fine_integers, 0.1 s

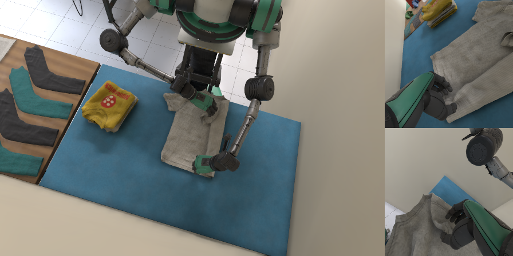R 349 92 36, 1 25 -97, 5 97 26, 33, tips 15 23 124, 21 71 125, 4 70 125, -12 70 122, -28 72 109. L 624 149 35, -2 24 -97, -4 97 24, 28, tips 15 -25 124, 21 -68 125, 4 -68 125, -13 -68 121, -28 -70 109. Base. Camera 854 52 1031, -36 0 -93, -25 96 9
34872,9204,3590,814,31091,4032,3295,1521,2270,12408,2124,7091,12530,381,7038,12505,-1221,7030,12154,-2791,7175,10901,62407,14875,3474,712,-31080,-3796,2778,1511,-2540,12405,2093,-6832,12512,395,-6803,12545,-1286,-6762,12131,-2785,-7017,10905,0,0,0

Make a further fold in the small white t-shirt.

34871,8945,3667,805,31113,3591,3252,1513,2232,12424,2124,6992,12530,383,7023,12502,-1265,7109,12194,-2787,7202,10898,62433,14693,3539,713,-31147,-3420,2771,1519,-2521,12448,2092,-6840,12505,391,-6736,12544,-1285,-6818,12131,-2778,-7064,10898,-2,8,-3
